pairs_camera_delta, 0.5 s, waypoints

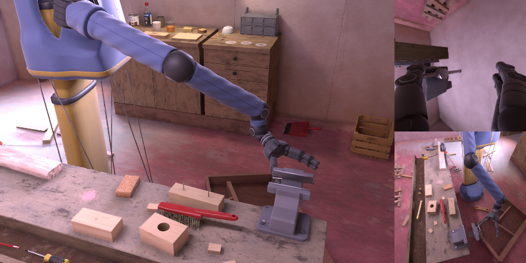R 396 164 1469, 47 65 -60, 88 -36 31, 152, tips 0 -92 177, 15 90 178, -15 90 178. Camera 1775, -3 -87 -49

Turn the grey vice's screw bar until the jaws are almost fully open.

position x=+17 y=-61 z=-43 rotation rx=-0.3 ry=-0.1 rz=+0.6 thumb thumb_x=+0 thumb_y=-8 thumb_z=-4 index index_x=+0 index_y=+0 index_z=+0 middle middle_x=+0 middle_y=+0 middle_z=+0
